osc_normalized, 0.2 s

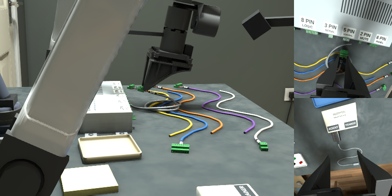R 400 -298 927, -4 -2 -100, 1 100 -2, 75. L 281 266 860, -18 2 -98, -1 100 3, 20. Camera 143 -694 1073, 14 96 -25, 99 -14 1

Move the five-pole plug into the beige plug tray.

[0.000, 0.000, 0.000, 0.000, 0.000, 0.000, -1.00, 0.000, -0.025, 0.220, 0.000, -0.101, 0.011, 0.76]
